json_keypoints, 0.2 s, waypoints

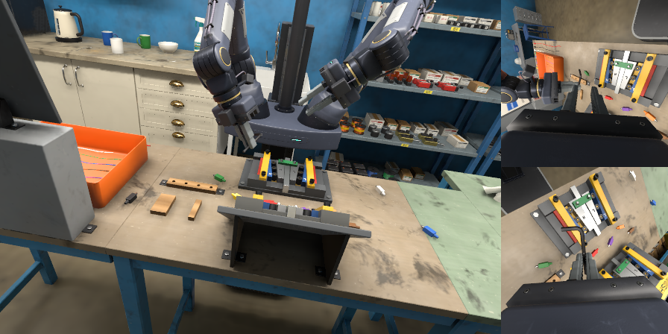R 500 -87 142, -1 48 -87, 45 78 43, 6. L 434 47 244, 0 -71 -71, 0 71 -71, 24. Base. Camera 1174 -26 487, -85 -6 -52, -14 99 10
{"right": {"points": [500.4, -144.9, 247.3, 493.8, -96.8, 136.8, 505.5, -76.6, 147.9]}, "left": {"points": [434.4, 131.9, 328.6, 434.0, 62.6, 228.1, 434.1, 31.2, 259.6]}, "base": [0.0, 0.0, 0.000]}

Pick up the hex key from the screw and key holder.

{"right": {"points": [476.0, -130.6, 256.6, 466.9, -67.1, 154.7, 482.2, -56.4, 161.9]}, "left": {"points": [434.3, 131.8, 328.6, 434.1, 62.6, 228.1, 434.1, 31.2, 259.6]}}
